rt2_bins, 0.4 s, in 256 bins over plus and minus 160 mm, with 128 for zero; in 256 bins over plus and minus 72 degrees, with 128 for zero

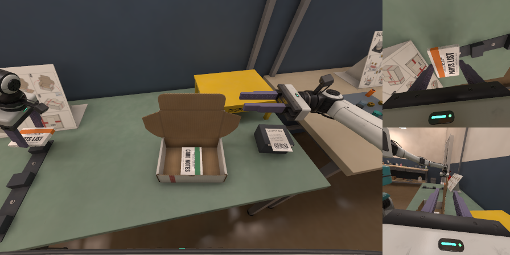R 515 -174 271, 1 100 0, 100 -1 -2, 45. L 498 624 120, -1 41 -91, -100 -4 -1, 84. Base. Head 0 50. Camera 147 0 577, 65 0 -76, 0 -100 0

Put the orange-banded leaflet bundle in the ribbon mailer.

0 128 128 128 128 128 128 165 108 43 131 128 128 99 108 128 128 128 128 128
